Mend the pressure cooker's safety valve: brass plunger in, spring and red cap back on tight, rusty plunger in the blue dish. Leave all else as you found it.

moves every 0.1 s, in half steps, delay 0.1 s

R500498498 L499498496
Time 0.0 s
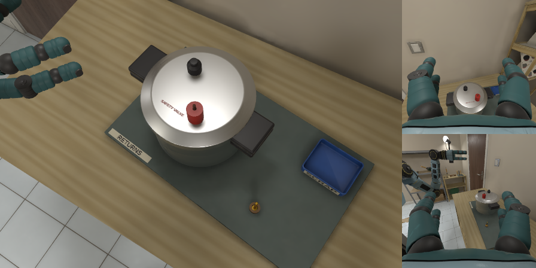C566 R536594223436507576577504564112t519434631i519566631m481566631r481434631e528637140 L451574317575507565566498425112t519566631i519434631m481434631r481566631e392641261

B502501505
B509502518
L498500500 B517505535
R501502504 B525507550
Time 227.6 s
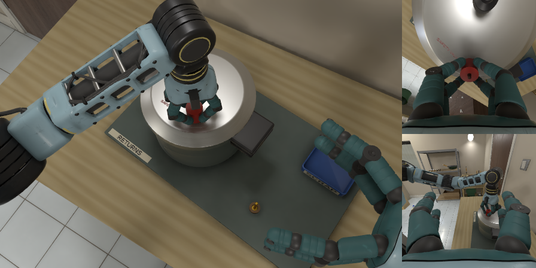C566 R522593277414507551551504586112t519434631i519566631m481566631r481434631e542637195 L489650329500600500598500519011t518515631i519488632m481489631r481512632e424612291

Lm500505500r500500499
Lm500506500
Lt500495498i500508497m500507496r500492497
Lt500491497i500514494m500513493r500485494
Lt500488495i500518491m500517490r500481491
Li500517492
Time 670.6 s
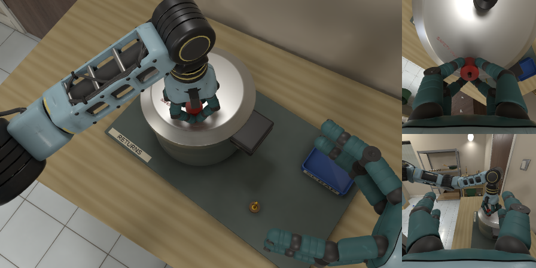C566 R522593277414507551551504586112t519434631i519566631m481566631r481434631e542637196 L489650330500600500598500519013t518516631i519487631m481494631r481507631e425612291

Lr500483491
Lt500490496i500518492m500512494r500486493
Lm500510495r500488494
Lm500512493r500487493
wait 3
Lt500493497i500514494m500509495r500490495
Lt500498499i500505498m500503498r500497498
Lt500501500i500499500m500499500r500501500
Lt500503500i500497500m500497500r500503500
Lt500503500i500496500m500496500r500504500
hold
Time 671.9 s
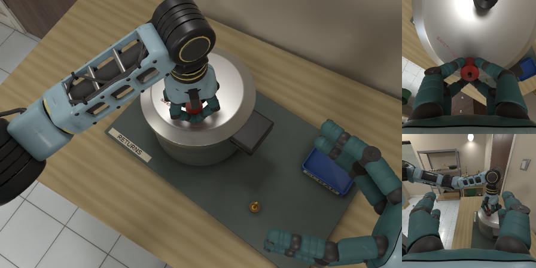C566 R522593277414507551551504586112t519434631i519566631m481566631r481434631e542637196 L489650330500600500598500519018t519518630i519484631m481495629r481506629e425612291

Lm500497500r500504500
Lt500498500
Lt500497500
Lr500502501
hold
Lr500501501
Lt499502501i500504500m500500502r500500502
Lr500499501
Li500504500r500498501
Li500499500m500502501r500496501
Li500499500m500503501
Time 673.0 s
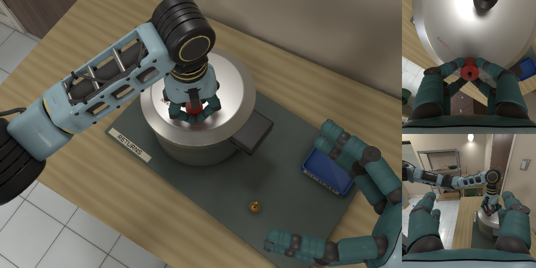C566 R522593277414507551551504586112t519434631i519566631m481566631r481434631e542637196 L489649330500600500598500519018t518518631i519485631m481493631r481508632e425612291

Lt500497499i500504499m500502499r500497499
Lt500492498i500512496m500509496r500491495
Lt500488496i500518493m500515492r500484491
Lt500488496i500519492m500517491r500483491
Lm500514493
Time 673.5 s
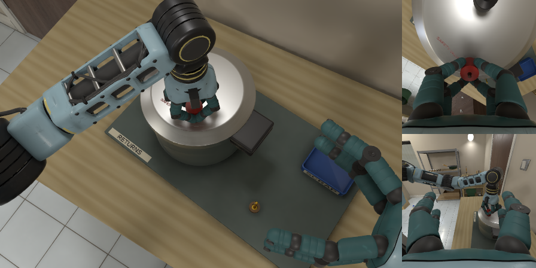C566 R522593277414507551551504586112t519434631i519566631m481566631r481434631e542637196 L489650330500600500598500519011t519515630i519488631m481498629r481503630e425612291

Lt500489496i500518492m500513493
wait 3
Lt500492497i500514494m500510494r500489494
Lt500497499i500505498m500503498r500496498
Lt500501500i500499500m500499500r500501500
Lt500503500i500497500m500497500r500504500
Lt500505500i500496500m500495500r500505500
hold
Li500497500
Lt500498500i500499500r500503501
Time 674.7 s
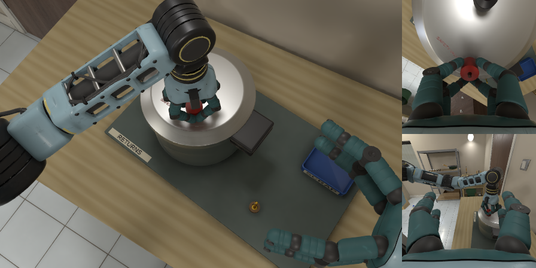C566 R522593277414507551551504586112t519434631i519566631m481566631r481434631e542637196 L489650330500600500598500519021t519520631i519483631m481493629r481508629e425612291

Lt500496500m500498501
Lr500503501
hold
Lm500499500
Lt500501500i500505500m500502501r500499501
Lr500498501
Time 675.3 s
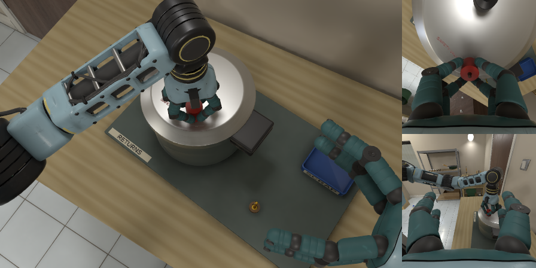C566 R522593277414507551551504586112t519434631i519566631m481566631r481434631e542637196 L489650330500600500598500519018t519517631i519483631m481491630r481509630e425612291

Li500505500m500503501r500497501
Li500501500m500504500r500496500
L498500500t500499500i500503499m500502499r500498499
Lt500494498i500510496m500509496r500491496
Lt500490496i500516493m500515492r500485492
Lt500490496i500518492m500517491r500483491
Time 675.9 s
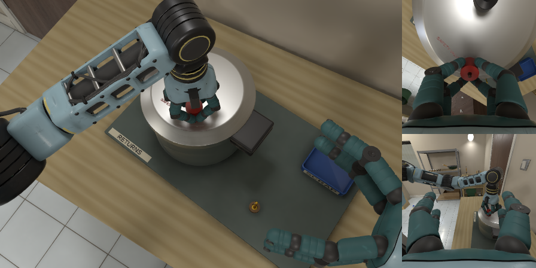C566 R522593277414507551551504586112t519434631i519566631m481566631r481434631e542637196 L489650330500600500598500519011t519515630i519487631m481496630r481506630e425612291

Lt500491497i500518492m500514492
Lm500511494r500488494
Lm500513493r500487493
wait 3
Lt499494498i500513495m500510495r500490495
Lt500498499i500504498m500503498r500496498
Lt500501500i500499500m500499500r500501500
Lt500503500i500497500m500497500r500503500
Lt500504500i500497500m500496500r500504500
Lt500503500m500497500
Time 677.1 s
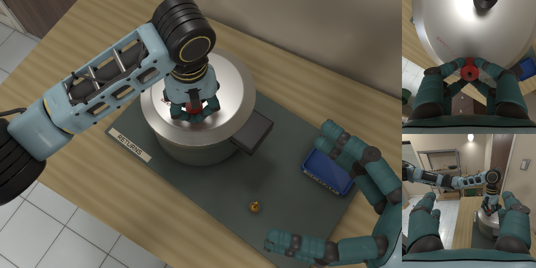C566 R522593277414507551551504586112t519434631i519566631m481566631r481434631e542637196 L489650330500600500598500519017t519518630i519485631m481496629r481506629e425612291

Lt500501500m500497500r500504500
Lt500497500
Lt500496500m500498500
Lm500499500
Lr500501501
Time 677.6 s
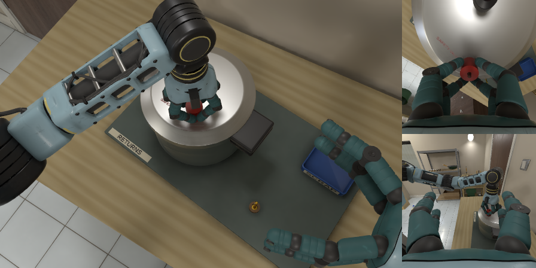C566 R522593277414507551551504586112t519434631i519566631m481566631r481434631e542637196 L489650330500600500598500519016t519516630i519484631m481493629r481509630e425612291

hold
Lt499502501i500505500m500501502r500500502
Lr500499502
Lm500502501r500498501
Li500499499m500502500r500496500
Lt500498500i500504499m500502499r500497499
Lt500493498i500511496m500509496r500490496
Lt500489496i500518493m500515492r500484492
Lt500489496i500519492m500517491r500483491
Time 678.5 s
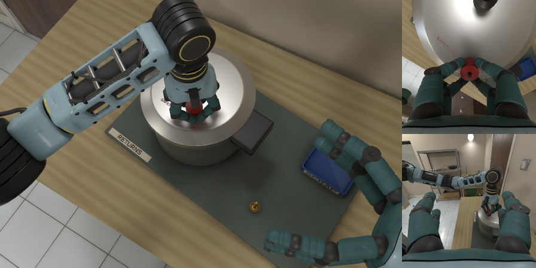C566 R522593277414507551551504586112t519434631i519566631m481566631r481434631e542637196 L489650330500600500598500519012t519515631i519487631m481495631r481507631e425612291

Lm500517491r500483491
Lt500489496i500518492m500512494r500488494
Lt500490496m500513493r500486493
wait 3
Lt499493497i500514494m500510494r500489494
Lt500498499i500505498m500504498r500496498
Lt500501500i500499500m500499500r500501500
Lt500503500i500497500m500497500r500504500
Lt500504500i500496500m500495500r500505500
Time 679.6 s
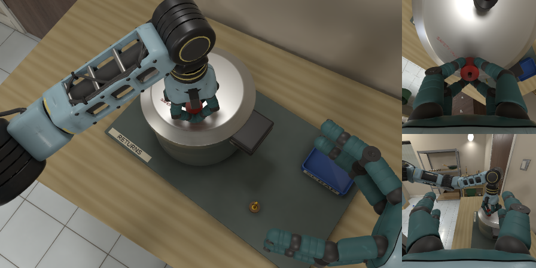C566 R522593277414507551551504586112t519434631i519566631m481566631r481434631e542637196 L489650330500600500598500519014t519516630i519486631m481497630r481505630e425612291

hold
Lm500496501r500505501
Lt500497500i500499500
hold
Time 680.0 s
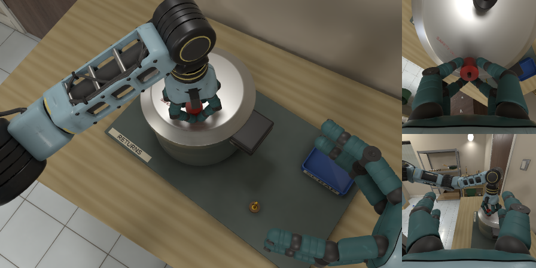C566 R522593277414507551551504586112t519434631i519566631m481566631r481434631e542637196 L489650330500600500598500519020t519519630i519483631m481493630r481509630e425612291

Lm500498500
hold
Lm500498500
Lt499497501i500505500m500501502r500498501
Lr500497501
Lt500501500i500505500m500502501r500496500
Li500500499m500504500r500495500
Lt500494498i500507497m500506497r500494497
Lt500489496i500513494m500511494r500488494
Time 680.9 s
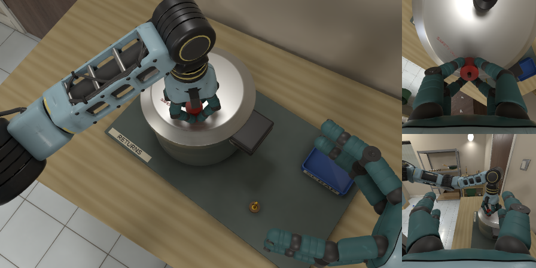C566 R522593277414507551551504586112t519434631i519566631m481566631r481434631e542637196 L489650330500600500598500519014t519516631i519486631m481494631r481508632e425612291

Lt500486495i500519492m500517490r500482490
Lt500490497i500515494m500514493r500486493
Lt499493497i500512495m500509495r500491495
Lt499491497i500515494m500508496
Lt499490496i500516493m500510495r500491495
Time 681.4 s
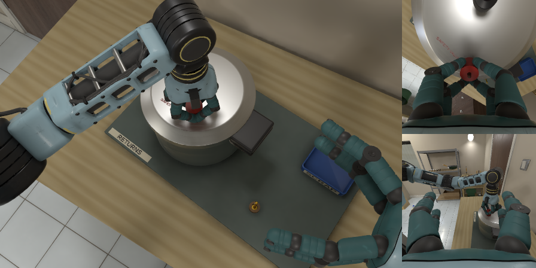C566 R522593277414507551551504586112t519434631i519566631m481566631r481434631e542637196 L489650330500600500598500519011t520514631i519487631m481497630r481504630e425612291

Lt499489496i500518492m500511494r500489494
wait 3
Lt500494498i500509497m500505498r500494498
Lt501500500i500501500m500501500r500501500
Lt500502500i500498500m500498500r500502500
Lt499504500i500496500m500496500r500504500
Lt499504500m500496500r500504500
Li500497500m500496500r500504500
Lm500496500r500504500
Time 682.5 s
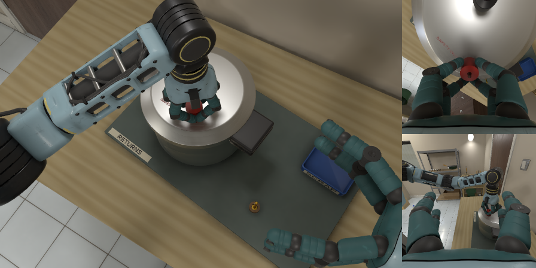C566 R522593277414507551551504586112t519434631i519566631m481566631r481434631e542637196 L489650330500600500598500519020t519519631i519483631m481493629r481509629e425612291

Lt500498500i500501500
Lr500501500
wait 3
Lt500496500i500505500m500501502r500500502
Lr500499502
Lt500501500i500505500
Li500499500m500504501r500497501
Lr500496500
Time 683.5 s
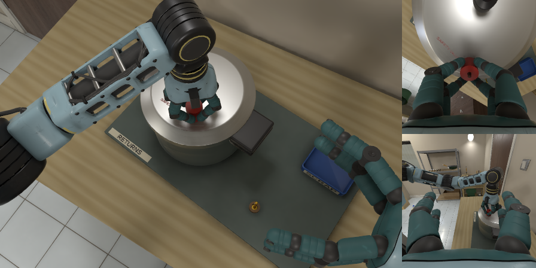C566 R522593277414507551551504586112t519434631i519566631m481566631r481434631e542637196 L489649330500600500598500519016t519517631i519485632m481493632r481509631e425612291

Lt500497499i500506498m500503498r500497498
Lt500492498i500513495m500509495r500490495
Lt500488496i500519492m500515491r500485492
Lt500492497i500514494m500511494r500489494
Lm500508496r500491496
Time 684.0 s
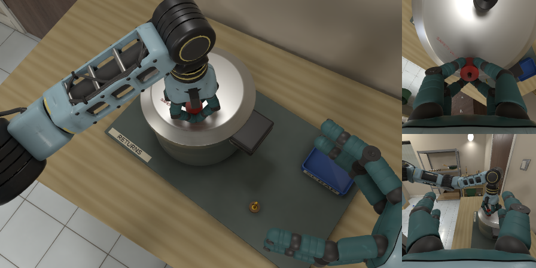C566 R522593277414507551551504586112t519434631i519566631m481566631r481434631e542637196 L489650330500600500598500519010t519514630i519488631m481497629r481504629e425612291

Lt499492497i500515493m500507496r500491495
Lt499491497i500517493m500509496r500490495
Lt499490496i500519492m500511495r500488494
hold
Li500518491m500510495
hold
Lt500492497i500514494m500507496r500491496
Lt500497499i500505498m500502499r500497499
Lt500501500i500499500m500499500r500501500
Lt500503500i500497500m500497500r500503500
Lt500505500i500496500m500496500r500504500
hold
Lm500497500r500503500
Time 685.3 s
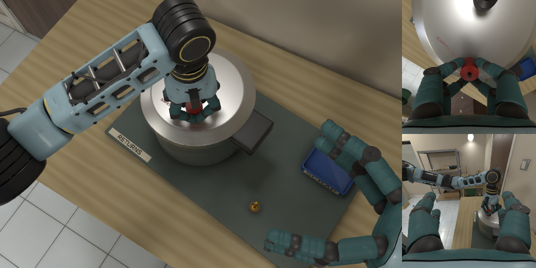C566 R522593277414507551551504586112t519434631i519566631m481566631r481434631e542637196 L489650330500600500598500519020t519519630i519483631m481493629r481508630e425612291

Lt500498500r500503500
Lt500496500m500498500
hold
Lr500502500
hold
Lt499496501i500505500m500500502r500500502
Lm500501502
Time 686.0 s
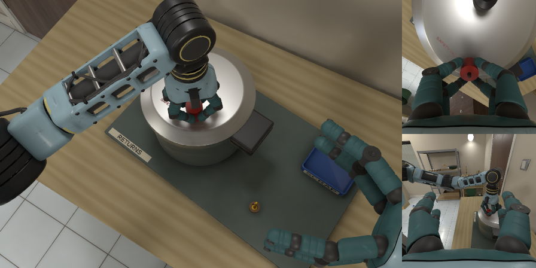C566 R522593277414507551551504586112t519434631i519566631m481566631r481434631e542637196 L489649330500600500598500519014t519515632i519485632m481492631r481510631e425612291

Lt500502500i500505500r500498501
L496500500i500500499m500504500r500496500
Li500500499m500504500r500495500
Lr500495500
Lt500497499i500505498m500503498r500496498
Lt500493498i500512496m500510495r500490495
Lt500489496i500518493m500516491r500484491
Lt500489496i500518493m500517491r500483491
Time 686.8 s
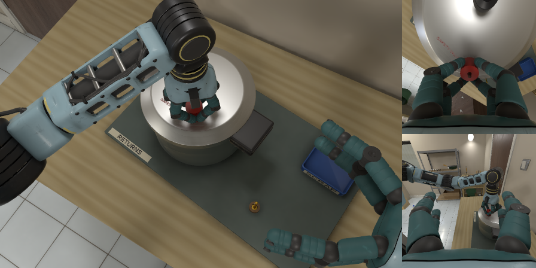C566 R522593277414507551551504586112t519434631i519566631m481566631r481434631e542637196 L489650330500600500598500519012t519515630i519487630m481495631r481507631e425612291

hold
Li500517492m500511494r500488494
Lm500513493r500487493
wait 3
Lt499493498i500513495m500510495r500490495
Lt500498499i500504498m500503498r500497498
Lt500501500i500499500m500499500r500501500
Lt500503500i500497500m500497500r500503500
Lt500504500i500496500m500496500r500504500
hold
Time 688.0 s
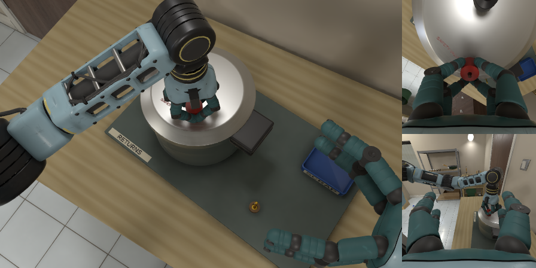C566 R522593277414507551551504586112t519434631i519566631m481566631r481434631e542637196 L489650330500600500598500519015t519517630i519486631m481496630r481506630e425612291

Lm500496500r500504500
Lt500497500r500503500
Li500501500r500503500
Li500501500
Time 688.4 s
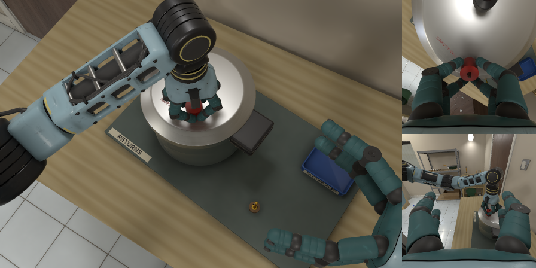C566 R522593277414507551551504586112t519434631i519566631m481566631r481434631e542637196 L489650330500600500598500519017t519517630i519483631m481493629r481510629e425612291

Lr500501501
hold
Lt499497501i500504501m500500502r500499502
Lm500501502r500498501
Lt499501500i500505500r500497500
Li500500499m500503500r500495500
hold
Li500502499m500501500r500497500
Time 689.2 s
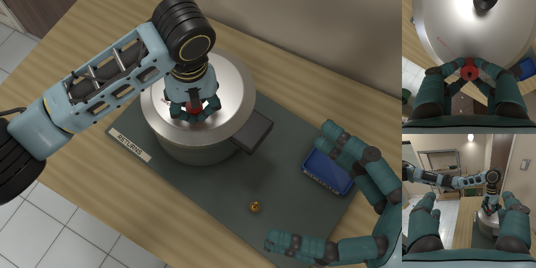C566 R522593277414507551551504586112t519434631i519566631m481566631r481434631e542637196 L489649330500600500598500519015t518517631i519485631m481494631r481509632e425612291

Lt500495499i500510497m500506497r500494497
Lt500490497i500516494m500513493r500487493
Lt500488495i500519491m500517490r500483490
Lt500489496i500518492m500517491
Lm500513493r500487493
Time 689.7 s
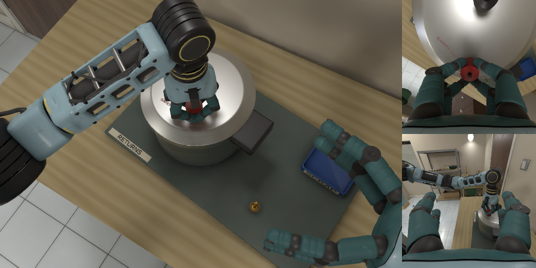C566 R522593277414507551551504586112t519434631i519566631m481566631r481434631e542637196 L489650330500600500598500519010t519514630i519488630m481498629r481504629e425612291

Lm500512494r500488494
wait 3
Lt500492497i500513495m500509496r500492496
Lt500497499i500505499m500503499r500497499
Lt500501500i500499500m500499500r500501500
Lt500503500i500497500m500497500r500503500
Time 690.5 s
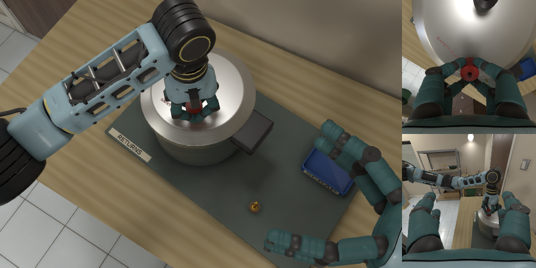C566 R522593277414507551551504586112t519434631i519566631m481566631r481434631e542637196 L489650330500600500598500519014t519516630i519486631m481497630r481506630e425612291

Lt500504500i500496500m500496500r500504500
hold
Li500498499m500496500r500504500
Lt500498500
Lt500497500
Li500501500
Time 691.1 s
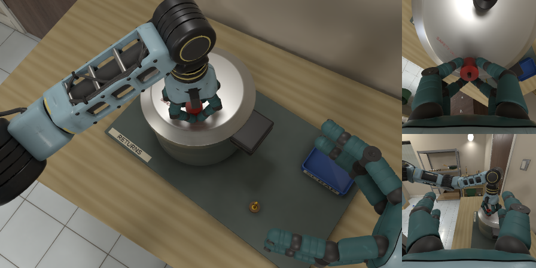C566 R522593277414507551551504586112t519434631i519566631m481566631r481434631e542637196 L489650330500600500598500519017t519517630i519483630m481493629r481510629e425612291

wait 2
Lt499497501i500503501m500500502r500500502
Li500503501r500499502
Lt499501500i500504500m500501501r500498501
Li500500499m500503501r500496501
Li500499499r500495500
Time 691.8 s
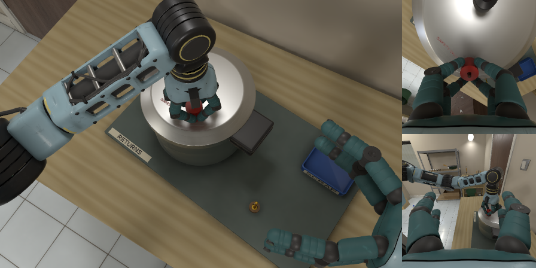C566 R522593277414507551551504586112t519434631i519566631m481566631r481434631e542637196 L489649330500600500598500519016t518517631i519485631m481494631r481509632e425612291

Lt500498500i500502500m500500499r500499500
Lt500494498i500510497m500507496r500493496
Lt500489496i500516494m500513492r500486492
Lt500488495i500518492m500517491r500483490
Lm500515492r500485492
Li500517492m500512494r500488494
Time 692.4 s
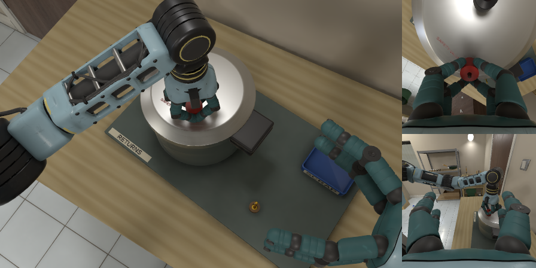C566 R522593277414507551551504586112t519434631i519566631m481566631r481434631e542637196 L489650330500600500598500519012t519515630i519487631m481497629r481504629e425612291

Lm500510495r500489495
hold
Lm500512493r500488493
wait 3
Lt500495498i500509497m500506497r500494497
Lt500499500i500499500m500500501r500500501
Lt500502500i500498500m500498500r500502500
Lt500504500i500496500m500496500r500504500
hold
Lm500496500r500504500
Lt500499500m500496500
Lt500497500i500501500r500503500
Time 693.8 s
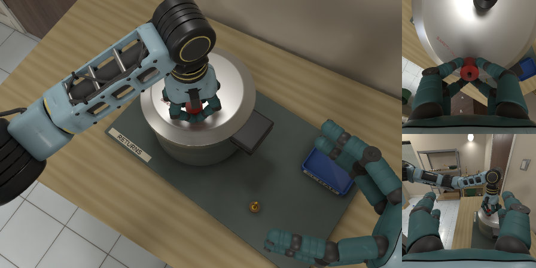C566 R522593277414507551551504586112t519434631i519566631m481566631r481434631e542637196 L489650330500600500598500519019t519519630i519483631m481494629r481508629e425612291

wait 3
Lm500500501r500500501
Lt500502500i500504500m500500502r500500502
Lt500502501
Lm500501502r500498502
Li500499500m500503501r500497501
Lr500495500
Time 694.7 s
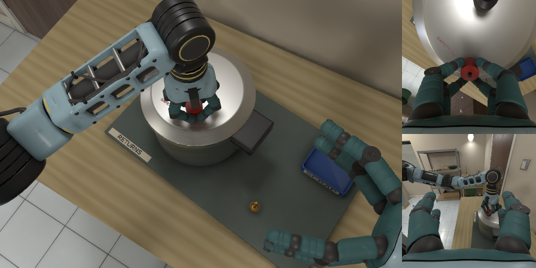C566 R522593277414507551551504586112t519434631i519566631m481566631r481434631e542637196 L489649330500600500598500519017t519518631i519485631m481493631r481509632e425612291

Lt500497499i500504499m500503499r500496498
Lt500493497i500512496m500509495r500490495
Lt500488495i500519492m500516491r500483491
Li500519492m500517491r500482491
Lm500514493r500485492
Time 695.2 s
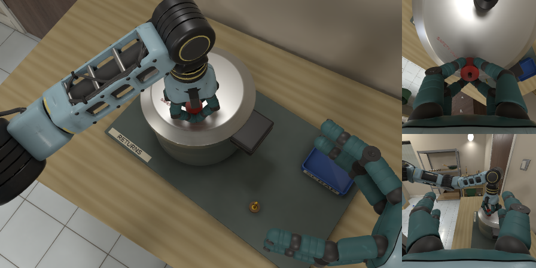C566 R522593277414507551551504586112t519434631i519566631m481566631r481434631e542637196 L489650330500600500598500519010t519514630i519488631m481498629r481504630e425612291

Lt499491497m500511494r500487493
Lm500512493r500486492
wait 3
Lt500493498i500513495m500509495r500490495
Lt500498499i500504498m500503498r500496498
Lt500501500i500499500m500499500r500501500
Lt500503500i500497500m500497500r500503500
Lt500504500i500497500m500496500r500504500
Lm500497500
Lm500497500r500503500
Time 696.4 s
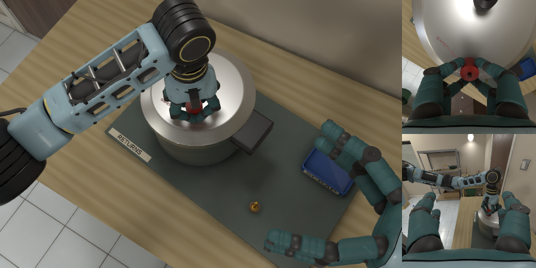C566 R522593277414507551551504586112t519434631i519566631m481566631r481434631e542637196 L489650330500600500598500519018t519519630i519484631m481495629r481508630e425612291

Lt500497500r500503500
Lt500496500m500498500
Lt500496500
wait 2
Lt499502501i500505500m500499502r500499502
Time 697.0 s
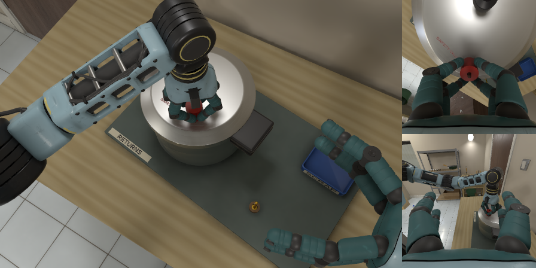C566 R522593277414507551551504586112t519434631i519566631m481566631r481434631e542637196 L489650330500600500598500519015t519515630i519484631m481493629r481510629e425612291

Lm500500502
Li500502500r500498501
Lt500501500i500499499m500502501r500496500
Lt500498500i500504499m500501500r500497499
Lt500494498i500511496m500507497r500491496
Lt500490496i500518493m500513493r500485492
Lt500489496i500519492m500515492r500483491
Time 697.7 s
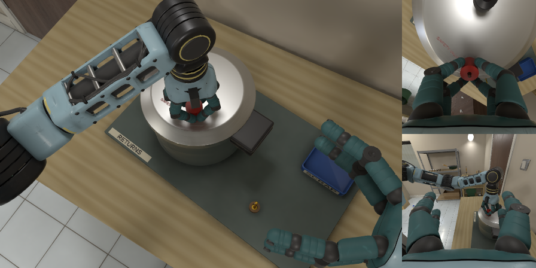C566 R522593277414507551551504586112t519434631i519566631m481566631r481434631e542637196 L489650330500600500598500519012t519516631i519487631m481495630r481508631e425612291

Lm500515492
Lt500490496m500511494r500488494
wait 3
Lt500493497i500514494m500508496r500492496
Lt500498499i500505498m500503499r500497499
Lt500501500i500499500m500499500r500501500
Lt500503500i500497500m500497500r500503500
Lt500503500i500496500m500496500r500504500
hold
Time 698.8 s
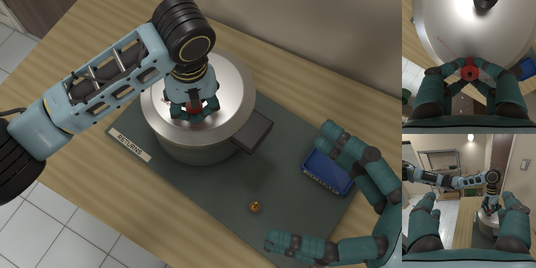C566 R522593277414507551551504586112t519434631i519566631m481566631r481434631e542637196 L489650330500600500598500519017t519518630i519484631m481495629r481506629e425612291

Lm500497500
Lt500498500m500497500r500503500
Lt500497500
Lt500497500m500499500
Lr500501500
hold
Lt499502501i500505500m500500502r500500502
hold
Lr500499502
Li500499500m500502501r500497501
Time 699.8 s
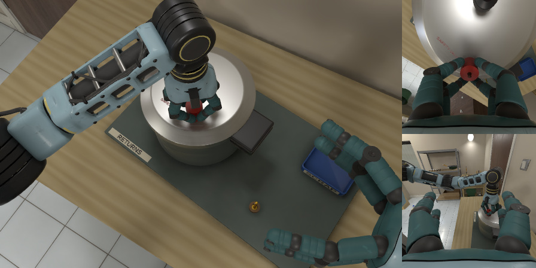C566 R522593277414507551551504586112t519434631i519566631m481566631r481434631e542637196 L489649330500600500598500519016t518518631i519486631m481493630r481509631e425612291

Lm500503501r500496500
Lt500497499i500505498m500502499r500497498
Lt500493497i500513495m500508495r500491495
Lt500489496i500519493m500515492r500485492
Lt500489496i500518492m500516491r500483491
Lm500512494r500486493
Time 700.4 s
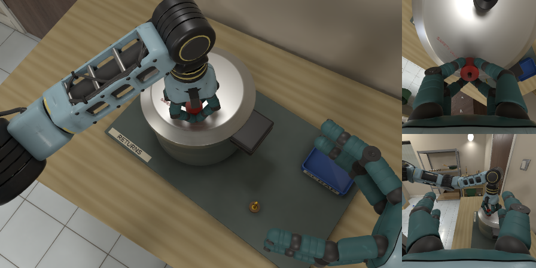C566 R522593277414507551551504586112t519434631i519566631m481566631r481434631e542637196 L489650330500600500598500519011t519515630i519488631m481497629r481505629e425612291

Li500517492m500510495r500488494
Lm500511493r500488493
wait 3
Lt500493498i500513495m500508496r500491496
Lt500498500i500504499m500503499r500497499
Lt500501500i500499500m500499500r500501500
Lt500503500i500497500m500497500r500503500
Lt500503500i500497500m500497500r500503500
Lt500502500
Lm500497500r500503500
Lt500498499i500499499m500497500r500504500
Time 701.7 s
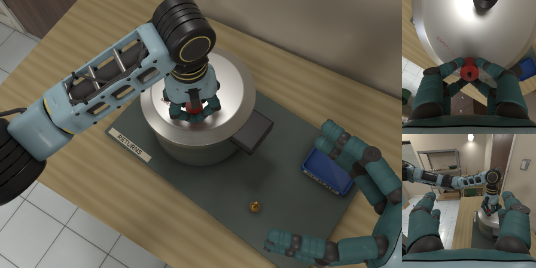C566 R522593277414507551551504586112t519434631i519566631m481566631r481434631e542637196 L489650330500600500598500519017t519517630i519484631m481493628r481508629e425612291

Lt500497499i500500499m500497500
Lt500497500
Lm500499500
Lt500498500
Lt500502501i500503501m500498503r500501502
Lm500499503r500500502
Li500503501m500500502r500499502
Li500499500m500503501r500497501
Lm500504500r500496500
Li500499500r500495500
Lt500495498i500509497m500506497r500494497
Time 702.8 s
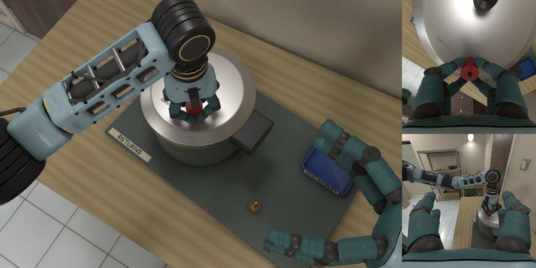C566 R522593277414507551551504586112t519434631i519566631m481566631r481434631e542637196 L489649330500600500598500519017t519518631i519484631m481493632r481508631e425612291

Lt500491497i500516495m500512494r500488494
Lt500488495i500520491m500517490r500483490
Lt500490496i500518492
Lm500512494r500486493
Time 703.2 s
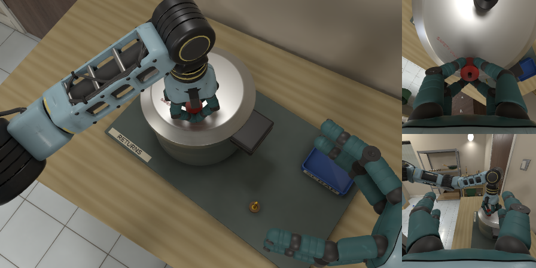C566 R522593277414507551551504586112t519434631i519566631m481566631r481434631e542637196 L489650330500600500598500519010t519514630i519488631m481498629r481504629e425612291

Lt499491497m500512493r500487493
hold
Lm500512493
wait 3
Lt500493498i500513495m500509496r500490495
Lt500498499i500505498m500503498r500497498
Lt500501500i500499500m500499500r500501500
Lt500503500i500497500m500497500r500503500
Lt500503500i500497500m500496500r500504500
Lt500503500r500503500
Li500498500m500497500r500503500
Lt500498500r500503500
Lt500496500m500498500
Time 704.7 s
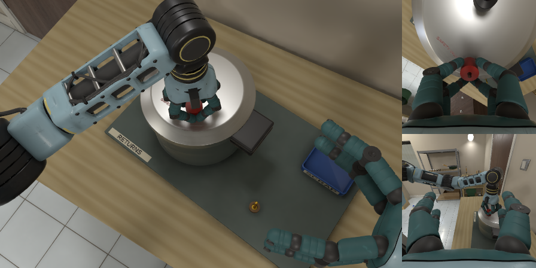C566 R522593277414507551551504586112t519434631i519566631m481566631r481434631e542637196 L489650330500600500598500519019t519518630i519484631m481493629r481508629e425612291

hold
Lm500499500r500501501
hold
Lt499502501i500505500m500500502r500500502
Lr500499502
Li500505500m500501502r500498501
Li500499500m500503501r500496501
Lt500498500i500504499m500501500r500497499
Lt500493498i500511496m500507496r500491496
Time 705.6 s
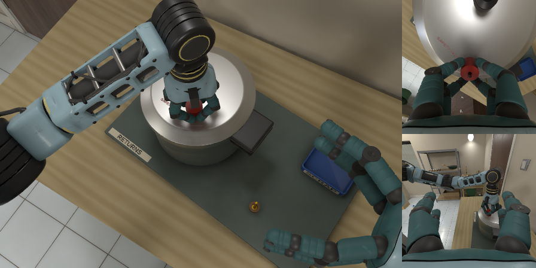C566 R522593277414507551551504586112t519434631i519566631m481566631r481434631e542637196 L489650330500600500598500519014t518516631i519486631m481493631r481507631e425612291

Lt500489496i500517493m500514493r500485492
Lt500489495i500519491m500516491r500483490
Lt500489495i500519491r500484491
Lt500489496m500511494r500487493
Li500518492m500512494r500486493
Lt500490497
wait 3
Lt499493497i500514494m500510495r500489494
Lt500498499i500505498m500503498r500496498
Lt500501500i500499500m500499500r500501500
Lt500503500i500497500m500496500r500504500
Lt500505500i500495500m500495500r500505500
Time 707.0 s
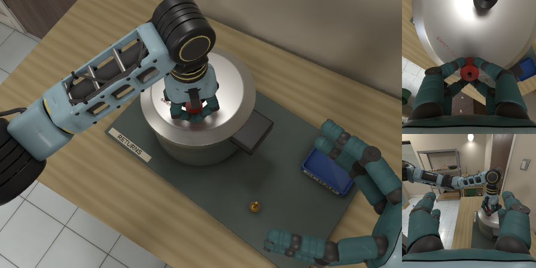C566 R522593277414507551551504586112t519434631i519566631m481566631r481434631e542637196 L489650330500600500598500519013t519516631i519486631m481496629r481505630e425612291

hold
Lt500502500r500504500
Lt500497500i500500499m500497501
Li500501500r500503501
